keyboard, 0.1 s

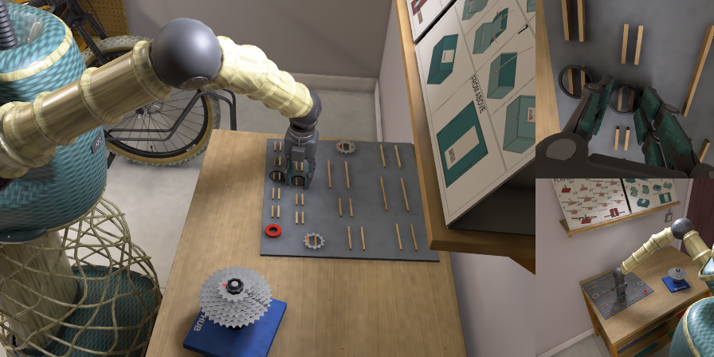R 96 1011 1118, 0 100 0, 97 0 -24, 39. Camera 1044, 1 67 74, 100 -1 0

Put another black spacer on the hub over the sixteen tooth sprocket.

> a1 r6 s2 x6
